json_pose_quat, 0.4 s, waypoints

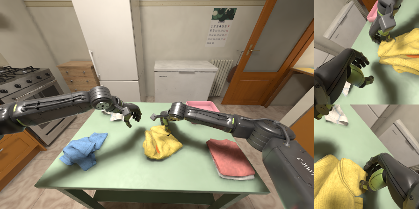R 554 -30 831, 1 0 -100, 96 29 1, 36, tips 15 22 124, 21 72 126, 4 73 126, -13 73 121, -27 75 109. L 490 132 921, 0 0 -100, -83 56 0, 36, tips 15 -21 124, 21 -73 125, 4 -72 125, -13 -73 122, -28 -75 109. Base. Camera 111 3 1307, 81 2 -58, 2 -100 0
{"right": {"position": [0.554, -0.030, 0.831], "rotation": [0.003, 0.596, 0.803, 0.004], "gripper": 0.036, "thumb": [0.015, 0.022, 0.124], "index": [0.021, 0.072, 0.126], "middle": [0.004, 0.073, 0.126], "ring": [-0.013, 0.073, 0.121], "little": [-0.027, 0.075, 0.109]}, "left": {"position": [0.490, 0.132, 0.921], "rotation": [0.001, -0.469, 0.883, -0.002], "gripper": 0.036, "thumb": [0.015, -0.021, 0.124], "index": [0.021, -0.073, 0.125], "middle": [0.004, -0.072, 0.125], "ring": [-0.013, -0.073, 0.122], "little": [-0.028, -0.075, 0.109]}, "base": [0.000, 0.000, 0.000]}

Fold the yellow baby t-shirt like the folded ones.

{"right": {"position": [0.554, -0.031, 0.816], "rotation": [0.003, 0.599, 0.801, 0.004], "thumb": [0.015, 0.021, 0.124]}, "left": {"position": [0.490, 0.131, 0.921], "gripper": 0.037}}
